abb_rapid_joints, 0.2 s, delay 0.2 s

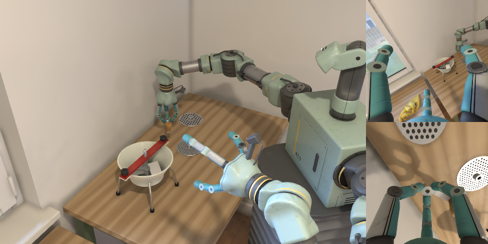R joints 79 79 -89 65 -116 95 51, 402 -664 76, 0 0 -100, 6 100 0, 20, tips 0 -17 146, 16 9 146, -16 9 146. L joints 64 55 -27 133 -102 52 -81, 430 99 477, 43 -90 -7, -88 -44 17, 142, tips 0 82 147, 71 -41 147, -71 -41 147. Torso joints 360. Base. Camera 627 788 1050, -16 -81 -56, -98 21 -1
T_ROB_R: MoveAbsJ [78.7,78.5,-89.4,64.9,-116.2,95.0,50.9], vmax, fine, tool0;
T_ROB_R: g_MoveTo 19.9;
T_ROB_R: Set_thumb [0.0,-17.2,145.6];
T_ROB_R: Set_index [16.0,9.0,146.1];
T_ROB_R: Set_middle [-16.2,8.7,145.7];
T_ROB_L: MoveAbsJ [63.9,55.5,-27.1,133.4,-102.0,52.0,-80.6], vmax, fine, tool0;
T_ROB_L: g_MoveTo 142.1;
T_ROB_L: Set_thumb [0.0,82.0,146.6];
T_ROB_L: Set_index [71.1,-41.0,146.5];
T_ROB_L: Set_middle [-71.1,-41.0,146.5];
Set_torso [359.6];
Set_base [0.0,0.0,0.0];

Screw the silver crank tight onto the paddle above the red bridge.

T_ROB_R: MoveAbsJ [88.0,77.3,-90.2,78.6,-123.7,106.1,17.6], vmax, fine, tool0;
T_ROB_R: g_MoveTo 4.9;
T_ROB_R: Set_thumb [0.0,1.8,135.6];
T_ROB_R: Set_index [-10.0,-5.0,129.1];
T_ROB_R: Set_middle [9.8,-3.3,129.7];
T_ROB_L: MoveAbsJ [64.0,55.4,-27.1,133.4,-102.0,52.0,-80.5], vmax, fine, tool0;
